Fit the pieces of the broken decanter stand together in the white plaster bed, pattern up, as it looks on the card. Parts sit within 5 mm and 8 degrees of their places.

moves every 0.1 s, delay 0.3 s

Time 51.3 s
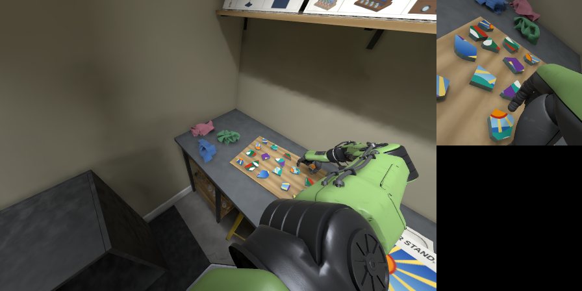C546 R616662363497600498425499566036t515512625i515582626m506544574r490540566e601576301 E460545

hold
hold
hold
hold
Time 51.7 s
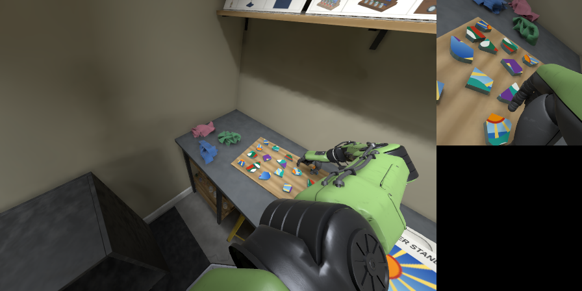C546 R615662363497600499425499566036t515512625i515582626m506544574r490540566e601576302 E460545

hold
R500500508502506499500t500501500i500499500
R501501519505512499500t500504500i500497500
R501501531508518499500t500501500i500499500
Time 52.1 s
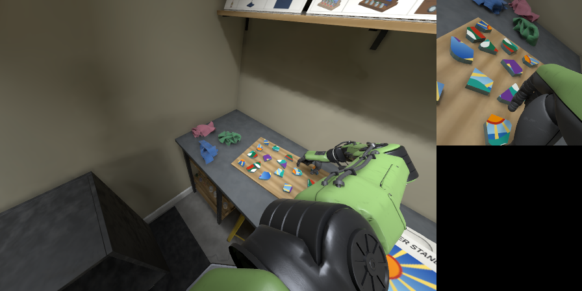C546 R615662363497600499425499566036t515512625i515582626m506544574r490540566e601576302 E460545

R503501537510523500500
R503500541511526501500
R503499541511528502500
R502497540511528503500
